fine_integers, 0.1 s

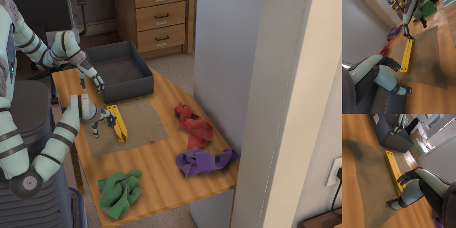R 368 -140 860, 0 0 -100, 74 67 1, 57, tips 13 5 105, 17 74 105, 3 74 105. L 343 63 904, 0 1 -100, -80 60 1, 57, tips 12 -5 104, 18 -74 106, 3 -74 105. Base. Camera 367 -1332 1877, 16 76 -63, 98 -20 0
36823,-13993,85986,12736,28699,79,5714,1253,450,10463,1750,7413,10540,320,7436,10548,34255,6294,90436,-14089,28032,124,5668,1240,-483,10446,1761,-7389,10567,348,-7433,10538,0,0,0

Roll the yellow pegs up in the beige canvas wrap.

35784,-15040,85639,11349,29290,85,5744,1256,412,10462,1724,7433,10539,323,7416,10551,33581,4954,88700,-13594,28265,-54,5685,1246,-437,10444,1757,-7416,10566,352,-7387,10540,2,-1,-1
